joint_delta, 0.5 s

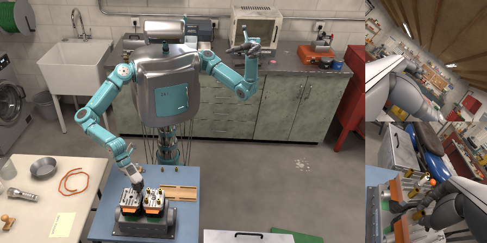R joints 51 53 -47 89 62 -58 6, 558 -321 985, 0 0 -100, 94 35 0, 0, tips 8 37 124, 24 55 126, 7 45 70. L joints 75 22 -5 108 56 -69 85, 512 151 1552, 27 -96 5, -92 -28 -27, 96, tips 15 12 123, 21 -106 124, 4 -106 125. Torso joints 392. Base. Camera 1383 -418 2015, -73 28 -62, 36 93 0

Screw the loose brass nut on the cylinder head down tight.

R500500500501499500501500t510508496i495492496m500500499 B500500500
